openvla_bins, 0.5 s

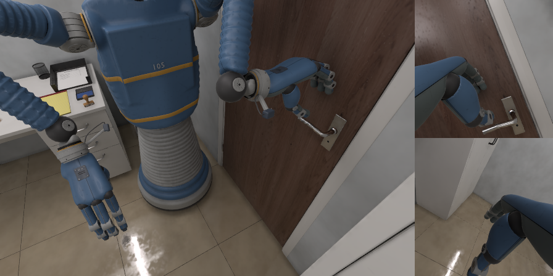R -336 244 770, 8 73 68, 50 56 -66, 154, tips 26 -17 196, 37 167 198, 7 168 200, -22 168 194. L 350 -124 699, 68 40 61, -61 78 17, 72, tips 27 -26 198, 37 -124 199, 7 -124 199, -22 -125 194. Camera 1541, -2 -71 -70

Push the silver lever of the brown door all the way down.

129 143 142 128 128 128 255 128 128 128 128 128 128 128 128 128 128 128 128 128 129 128 128 128 129 119 128 128 128 128 128 128 128 128 128 128 128 128
